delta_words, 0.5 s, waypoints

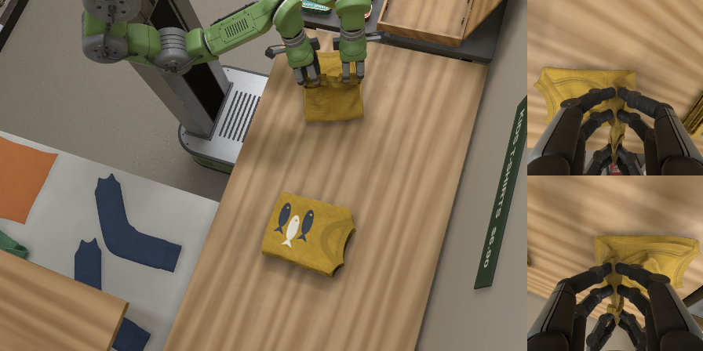R -56 1130 635, 20 95 -22, 2 22 97, 1, tips 19 -10 144, 18 7 143, -18 9 144, -18 -9 144. L 56 1129 636, 0 98 -21, 1 -21 -98, 0, tips 18 10 144, 18 -6 143, -18 -8 144, -18 10 145. Base. Camera 2052, -16 94 30, 99 17 0

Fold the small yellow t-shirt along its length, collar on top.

R up 1 away 5 tipaway 0 close 1t500525485i500466477m500464476r500536476 L up 1 away 5 tipaway 0 close 1t500476486i500533477m500535476r500463475 B500501500
